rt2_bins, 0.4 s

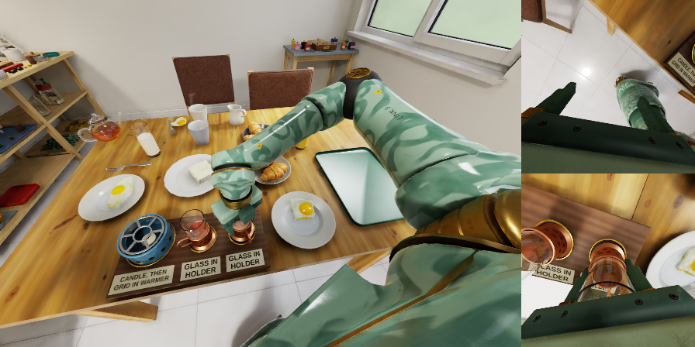R 397 -125 77, 1 1 -100, 12 -99 0, 58. L 367 402 189, -1 0 -100, 0 -100 0, 110. Base. Head -34 47. Camera 179 -44 518, 57 -38 -73, -55 -83 0

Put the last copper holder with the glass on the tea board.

0 129 128 118 128 128 128 73 128 128 128 128 128 128 0 128 128 128 128 128
